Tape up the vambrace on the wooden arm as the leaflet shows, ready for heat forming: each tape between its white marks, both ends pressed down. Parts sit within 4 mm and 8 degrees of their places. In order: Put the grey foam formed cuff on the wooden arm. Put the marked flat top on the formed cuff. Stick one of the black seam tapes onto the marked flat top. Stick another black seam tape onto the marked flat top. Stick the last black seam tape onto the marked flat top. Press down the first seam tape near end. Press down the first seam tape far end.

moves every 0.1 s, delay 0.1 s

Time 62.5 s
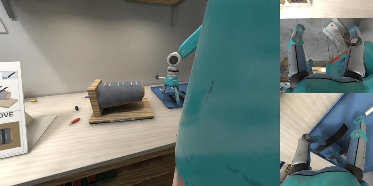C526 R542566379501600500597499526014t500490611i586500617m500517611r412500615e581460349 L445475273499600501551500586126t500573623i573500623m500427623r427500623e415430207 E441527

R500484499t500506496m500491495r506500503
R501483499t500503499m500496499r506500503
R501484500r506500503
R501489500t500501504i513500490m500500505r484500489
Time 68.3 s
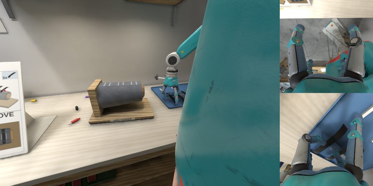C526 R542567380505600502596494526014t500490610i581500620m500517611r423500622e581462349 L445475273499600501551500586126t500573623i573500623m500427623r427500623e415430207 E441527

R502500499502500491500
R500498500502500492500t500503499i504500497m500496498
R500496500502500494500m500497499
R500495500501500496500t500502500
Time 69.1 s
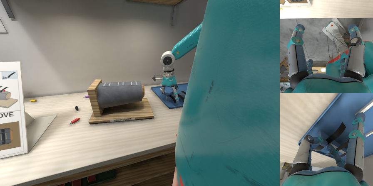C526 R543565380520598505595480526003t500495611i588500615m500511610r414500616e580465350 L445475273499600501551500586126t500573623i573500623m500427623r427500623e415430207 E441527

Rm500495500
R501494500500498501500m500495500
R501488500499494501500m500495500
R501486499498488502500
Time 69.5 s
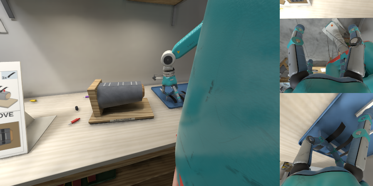C526 R543564380519598505594481528000t500496612i594500610m500508612r404500608e580464350 L445475273499600500551500586126t500573623i573500623m500427623r427500623e415430207 E441527

R500489499497482504500t500503498i501500499m500496497r502500502
R500492500497479505500i499500501r504500503
R501494500497479505500i498500502r505500504
R501494499496479505500i498500502r505500504
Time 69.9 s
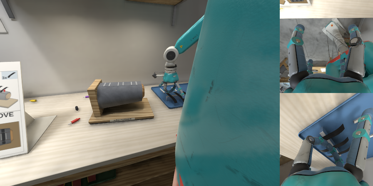C526 R543560380512599505584487552000t500497612i594500611m500506611r406500610e580457349 L445475273499600500551500586126t500573623i573500623m500427623r427500623e415430207 E441527

R501494499496478505500i498500502r504500503
R500495500497478505500t500503498
R501495500497479505500r504500503
R501495500497482504500t500502498
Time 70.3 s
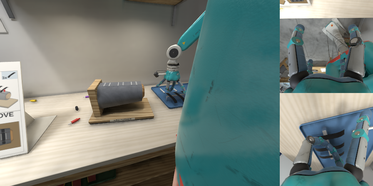C526 R542558380504600503564495577000t500497612i591500613m500507611r411500614e579452348 L445475273499600500551500586126t500573623i573500623m500427623r427500623e415430207 E441527

R501496500497486503500
R500498500499492502500m500497498
hold
R500499499500499500500
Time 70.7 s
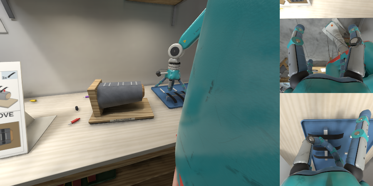C526 R542557380500600501550500587000t500497611i591500613m500507611r413500616e579449348 L445475273499600500551500586126t500573623i573500623m500427623r427500623e415430207 E441527

hold
Rt500501498
Rt500497502i498500501m500502502r502500501
Rt500481511i493500504m500517510r505500503
Rt500455517i488500508m500540517r510500506
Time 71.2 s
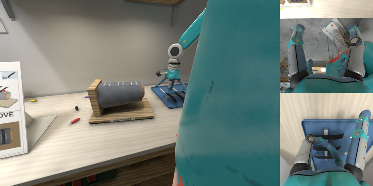C526 R542557380500600500549500587000t500496611i590500614m500507611r413500616e579449348 L445475273499600500551500586126t500573623i573500623m500427623r427500623e415430207 E441527

Rt500444512i489500506m500561510r512500506
Rt500454503i493500503m500549504r510500505
Rt500471496m500534496
Rt500484496
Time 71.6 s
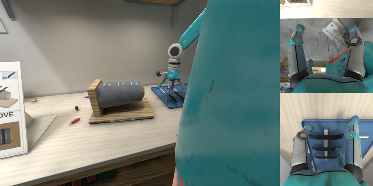C526 R542557380500600500549500587102t500443628i576500623m500558627r425500622e579449348 L445475273499600501551500586126t500573623i573500623m500427623r427500623e415430207 E441527

Rt500492497
Rt500498499i500500499m500500499r502500501
Rt500511499i491500498m500491499r511500500
Rt500512500i489500498m500489499r512500500
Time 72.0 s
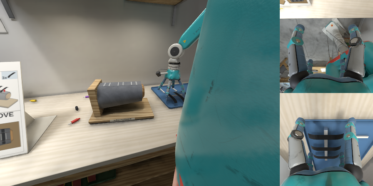C526 R542557380500600500549500587126t500428623i571500625m500572624r427500623e579449348 L445475273499600501551500586126t500573623i573500623m500427623r427500623e415430207 E441527

Rt500511499m500490499r511500499
Rt500507499i496500497m500490499r510500499
Rt500506500i491500499m500489500r511500500
Rt500505500i489500500m500488500r512500500
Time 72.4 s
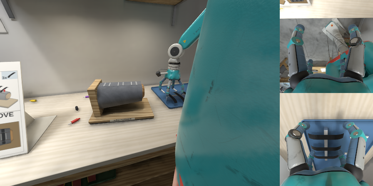C526 R542557380500600500549500587104t500442623i560500623m500559623r441500623e579449348 L445475273499600501551500586126t500573623i573500623m500427623r427500623e415430207 E441527

Rt500505500i488500500m500488500r512500500
Rt500506500i488500500m500488500r512500500
Rt500507500i488500500m500488500r512500500
Rt500508500i488500500m500488500r512500500
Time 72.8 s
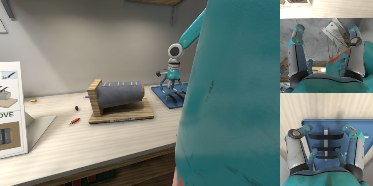C526 R542557380500600500549500587084t500448623i547500623m500546623r455500623e579449348 L445475273499600501551500586126t500573623i573500623m500427623r427500623e415430207 E441527

Rt500508500i488500500m500489500r511500500
Rt500508500i493500500m500495500r505500500
Rt500512500i495500500m500495500r505500500
Rt500512500i496500500
